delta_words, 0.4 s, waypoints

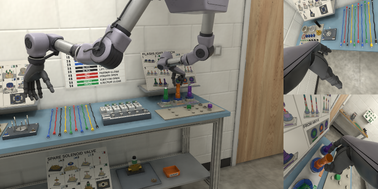R 250 395 1597, 0 100 -1, 93 0 36, 23, tips 15 20 124, 23 73 126, 5 44 67, -12 42 60, -27 39 54. L -431 261 963, 32 93 -19, 78 -37 -51, 96, tips 15 12 123, 26 -105 124, 5 -106 125, -16 -106 122, -40 -102 103. Base. Camera 1402, -1 28 96, 100 3 0

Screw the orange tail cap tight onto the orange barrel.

R right 4 away 2 ccw 50 close 1t500500501i500499500m500499506r500498505l500499504 L right 0 B500500500
